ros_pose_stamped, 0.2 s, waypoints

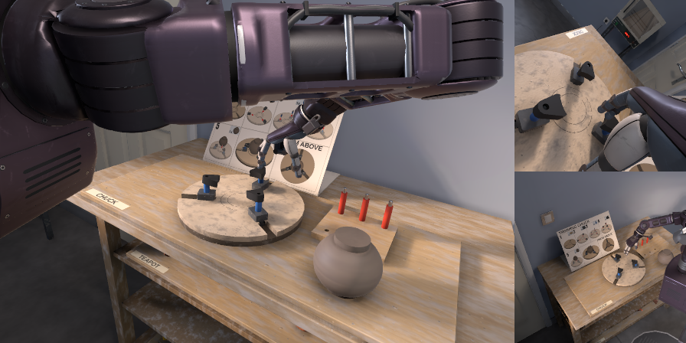R 456 -252 974, 6 -2 -100, 33 94 0, 79, tips 12 -7 104, 20 84 105, 6 84 105, -8 34 55, -18 33 50. Base. Camera -180 -327 1239, 90 18 -40, 21 -98 5
pose: {position: {x: 0.4555, y: -0.2524, z: 0.9745}, orientation: {x: 0.166, y: 0.986, z: -0.006, w: 0.032}}
gripper: {position: 0.0786}
thumb: {thumb_x: 0.0123, thumb_y: -0.0067, thumb_z: 0.1044}
index: {index_x: 0.0202, index_y: 0.0845, index_z: 0.1055}
middle: {middle_x: 0.0056, middle_y: 0.0845, middle_z: 0.1053}
ring: {ring_x: -0.0082, ring_y: 0.0343, ring_z: 0.0552}
little: {little_x: -0.0182, little_y: 0.0328, little_z: 0.0501}
base: {forward: 0.0000, left: 0.0000, turn_left: 0.000}

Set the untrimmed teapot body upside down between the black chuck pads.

pose: {position: {x: 0.4040, y: -0.2924, z: 0.9785}, orientation: {x: 0.144, y: 0.989, z: -0.007, w: 0.022}}
gripper: {position: 0.0793}
thumb: {thumb_x: 0.0123, thumb_y: -0.0071, thumb_z: 0.1047}
index: {index_x: 0.0202, index_y: 0.0847, index_z: 0.1054}
middle: {middle_x: 0.0055, middle_y: 0.0847, middle_z: 0.1052}
ring: {ring_x: -0.0083, ring_y: 0.0345, ring_z: 0.0552}
little: {little_x: -0.0181, little_y: 0.0329, little_z: 0.0496}
base: {forward: 0.0000, left: -0.0001, turn_left: 0.000}
